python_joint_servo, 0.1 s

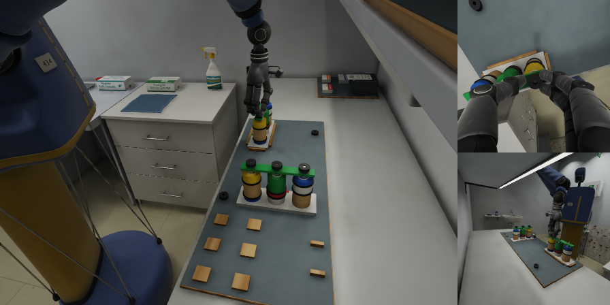R joints 118 11 -131 97 -53 23 -51, 788 -7 167, -1 -1 -100, -71 -70 1, 25, tips 0 -26 176, 15 20 177, -15 23 178. Torso joints 703. Camera 561 -896 600, 9 82 -56, 98 -16 -8
arm.servo_j([2.052, 0.200, -2.280, 1.693, -0.929, 0.398, -0.895])
arm.gripper.move(0.025)
arm.move_thumb(0.000, -0.026, 0.176)
arm.move_index(0.015, 0.020, 0.177)
arm.move_middle(-0.015, 0.023, 0.178)
torso.move(0.703)

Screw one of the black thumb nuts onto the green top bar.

arm.servo_j([2.090, 0.170, -2.343, 1.704, -0.854, 0.421, -1.311])
arm.gripper.move(0.023)
arm.move_index(0.015, 0.017, 0.176)
arm.move_middle(-0.015, 0.022, 0.178)
